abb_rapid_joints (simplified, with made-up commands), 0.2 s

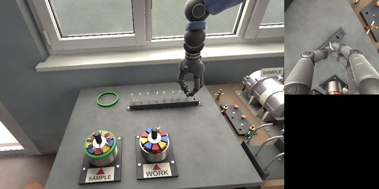R joints 92 50 -120 101 -64 -5 -57, 708 -392 95, -2 -4 -100, -96 -28 3, 0, tips 0 -10 176, 15 9 178, -15 8 178. Torso joints 846. Base. Camera 281 110 593, 67 -39 -63, -53 -85 -4
MoveAbsJ [91.6,50.0,-120.2,100.5,-64.1,-5.0,-57.1], v10, fine, tool0;
g_MoveTo 0.0;
Set_thumb [0.0,-9.7,176.1];
Set_index [15.2,8.9,178.1];
Set_middle [-15.2,7.8,177.5];
Set_torso [845.6];
Set_base [0.0,0.0,0.0];

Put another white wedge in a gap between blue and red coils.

MoveAbsJ [91.7,50.1,-120.1,100.6,-64.2,-4.9,-57.1], v10, fine, tool0;
g_MoveTo 0.5;
Set_thumb [0.0,12.3,164.1];
Set_index [15.2,-9.1,169.1];
Set_middle [-15.2,-9.2,169.5];
